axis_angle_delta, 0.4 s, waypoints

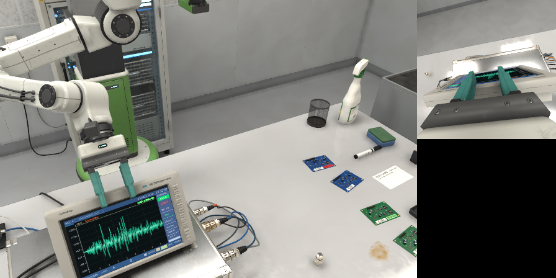R 781 -162 314, 74 0 -68, 0 -100 0, 50. Camera 1346 -244 844, -72 38 -58, 46 89 0

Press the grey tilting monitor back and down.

position: -0.6 0.0 -0.4; rotation: -0.11 0.99 0.11 0.4; gripper: 5.0
